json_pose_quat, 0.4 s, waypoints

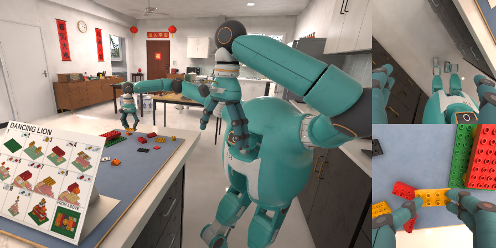R 404 -637 104, -1 -1 -100, 57 -82 0, 37, tips 0 -26 146, 12 28 147, -12 28 147. L 412 146 323, 1 0 -100, 0 -100 0, 126, tips 0 75 145, 12 -74 147, -12 -74 147. Base. Camera 762 494 502, -54 -78 -31, -83 55 4
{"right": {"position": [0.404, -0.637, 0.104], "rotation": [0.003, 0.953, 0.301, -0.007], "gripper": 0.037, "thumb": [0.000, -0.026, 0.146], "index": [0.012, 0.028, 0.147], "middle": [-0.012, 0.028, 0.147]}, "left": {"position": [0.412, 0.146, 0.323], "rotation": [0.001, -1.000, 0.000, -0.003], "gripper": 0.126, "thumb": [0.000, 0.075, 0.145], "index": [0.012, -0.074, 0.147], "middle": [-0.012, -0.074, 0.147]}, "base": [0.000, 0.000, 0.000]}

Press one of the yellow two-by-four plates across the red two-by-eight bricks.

{"right": {"position": [0.406, -0.637, 0.103], "rotation": [0.002, 0.953, 0.301, -0.009], "gripper": 0.022, "thumb": [0.000, -0.007, 0.139], "index": [0.012, 0.013, 0.143], "middle": [-0.012, 0.013, 0.143]}, "left": {"position": [0.415, 0.147, 0.322], "rotation": [0.001, -1.000, 0.000, -0.002]}, "base": [0.103, 0.004, -0.061]}
